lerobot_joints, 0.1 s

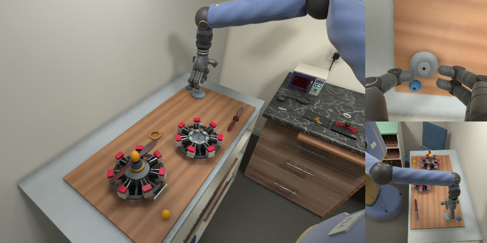R joints 115 40 -132 76 -69 24 18, 900 -464 80, 0 1 -100, -28 96 1, 43, tips 0 -33 159, 15 32 160, -15 32 160. Torso joints 637. Base. Camera 249 267 672, 54 -51 -66, -66 -75 4
{"j1.pos": 114.7, "j2.pos": 39.5, "j3.pos": -132.2, "j4.pos": 76.0, "j5.pos": -69.1, "j6.pos": 24.4, "j7.pos": 17.7, "grip.pos": 28, "thumb_x.pos": 0.0, "thumb_y.pos": -33.3, "thumb_z.pos": 158.6, "index_x.pos": 15.2, "index_y.pos": 32.1, "index_z.pos": 159.7, "middle_x.pos": -15.2, "middle_y.pos": 31.9, "middle_z.pos": 160.1, "t1.pos": 637.3, "forward.pos": 0.0, "left.pos": 0.0, "turn_left.pos": 0.0}

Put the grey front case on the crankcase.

{"j1.pos": 113.2, "j2.pos": 39.7, "j3.pos": -130.8, "j4.pos": 74.6, "j5.pos": -69.9, "j6.pos": 23.4, "j7.pos": 14.7, "grip.pos": 28, "thumb_x.pos": 0.0, "thumb_y.pos": -33.3, "thumb_z.pos": 158.6, "index_x.pos": 15.2, "index_y.pos": 31.7, "index_z.pos": 160.1, "middle_x.pos": -15.2, "middle_y.pos": 32.2, "middle_z.pos": 160.2, "t1.pos": 637.7, "forward.pos": 0.0, "left.pos": 0.0, "turn_left.pos": 0.0}
